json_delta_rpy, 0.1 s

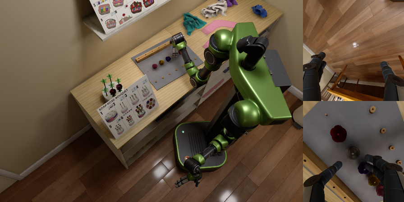R 243 -626 912, -1 0 -100, 0 100 0, 54, tips 0 -36 146, 12 35 147, -12 35 146. L 281 427 804, 33 34 -88, -94 6 -33, 126, tips 0 75 145, 12 -74 147, -12 -74 147. Base. Camera 546 596 2367, -4 -46 -88, -100 8 1

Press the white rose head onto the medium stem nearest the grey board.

{}
